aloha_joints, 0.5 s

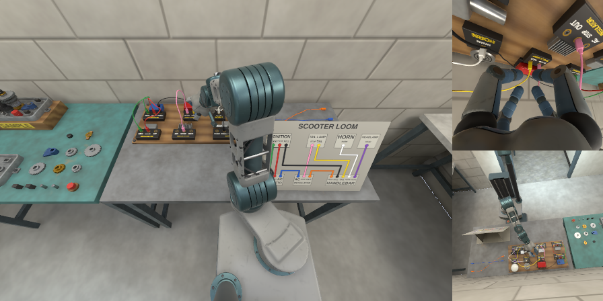R joints -38 17 10 123 -7 5 -52, 630 316 979, 58 35 -74, 7 88 48, 32, tips 0 -25 158, 25 0 157, 0 25 157, -25 0 157. Torso joints 576. Base. Head 2 56. Camera 10 165 1536, 56 2 -83, 3 -100 0
[-0.662, 0.292, 0.168, 2.154, -0.121, 0.084, -0.915, 0.20, 0.000, -0.025, 0.158, 0.025, 0.000, 0.157, 0.000, 0.025, 0.157, -0.025, 0.000, 0.157, 0.576, 0.000, 0.000, 0.000, 0.032, 0.982]

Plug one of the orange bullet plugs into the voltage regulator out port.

[-0.635, 0.302, 0.103, 2.182, -0.156, 0.119, -0.921, 0.21, 0.000, -0.028, 0.157, 0.029, 0.000, 0.157, 0.000, 0.028, 0.157, -0.028, 0.000, 0.157, 0.576, 0.000, 0.000, 0.000, 0.031, 0.982]
